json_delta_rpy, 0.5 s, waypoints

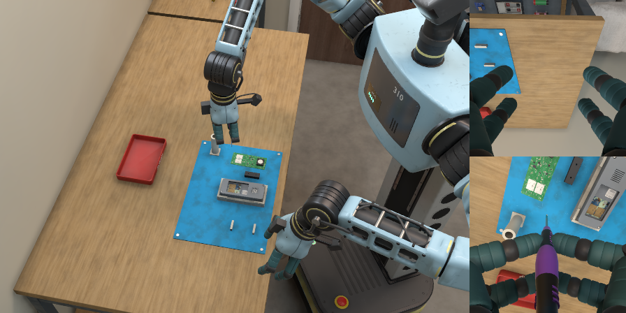R 466 -138 133, 1 2 -100, 13 99 2, 3, tips 19 -10 108, 19 9 108, -19 5 106, -19 -5 106. L 474 231 174, 31 -17 -94, 48 88 0, 65, tips 19 41 131, 19 -41 131, -19 -41 131, -19 41 131. Base. Camera 707 680 1135, -19 -59 -79, -95 31 0

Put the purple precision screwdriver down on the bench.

{"right": {"position": {"x": 26.8, "y": -59.3, "z": -4.0}, "rotation": {"roll": -0.6, "pitch": 0.0, "yaw": 0.0}, "grip": 0.00, "thumb": {"thumb_x": 0.0, "thumb_y": 11.0, "thumb_z": -8.9}, "index": {"index_x": 3.0, "index_y": -17.0, "index_z": -15.1}, "middle": {"middle_x": 0.0, "middle_y": -13.0, "middle_z": -12.1}, "ring": {"ring_x": 0.0, "ring_y": 13.6, "ring_z": -12.0}}, "left": {"position": {"x": 0.3, "y": 0.1, "z": -0.2}, "rotation": {"roll": 0.1, "pitch": 0.0, "yaw": 0.0}, "thumb": {"thumb_x": 0.0, "thumb_y": 0.4, "thumb_z": 0.1}, "index": {"index_x": 0.0, "index_y": 0.1, "index_z": 0.3}, "middle": {"middle_x": 0.0, "middle_y": 0.2, "middle_z": 0.3}, "ring": {"ring_x": 0.0, "ring_y": -0.2, "ring_z": 0.3}}}
